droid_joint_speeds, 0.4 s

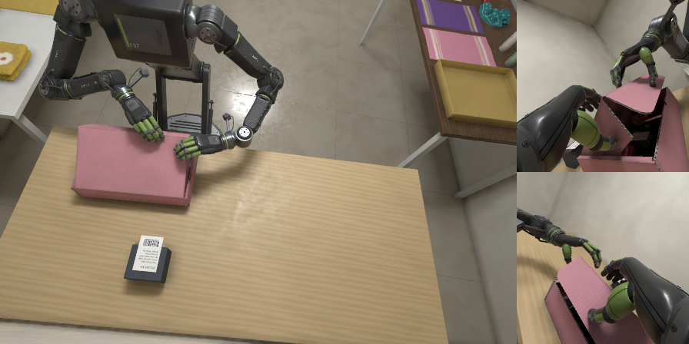R joints 36 28 -63 136 9 -63 49, 367 66 181, 30 44 -85, 67 53 52, 70, tips 16 4 124, 21 90 125, 4 89 125, -12 89 121, -27 88 109. L joints 0 50 -12 105 141 -45 -88, 421 173 151, 33 -76 -57, -29 49 -82, 67, tips 15 -5 124, 21 -88 125, 4 -87 125, -13 -88 122, -27 -89 109. Torso joints 435. Base. Camera 910 390 1082, -43 5 -90, -8 99 10

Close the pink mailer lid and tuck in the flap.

[-0.01, 0.00, 0.00, 0.00, -0.01, 0.01, 0.00, 0.27, 0.000, 0.000, 0.000, 0.000, 0.000, 0.000, 0.000, 0.000, 0.000, 0.000, 0.000, 0.000, 0.000, 0.000, 0.000, 0.00, 0.00, 0.00, 0.00, 0.00, 0.00, 0.00, 0.34, 0.001, -0.003, 0.000, 0.000, 0.000, 0.000, 0.000, 0.003, 0.000, 0.000, 0.003, 0.000, 0.000, 0.000, 0.000, 0.000, 0.000, 0.000, 0.000]
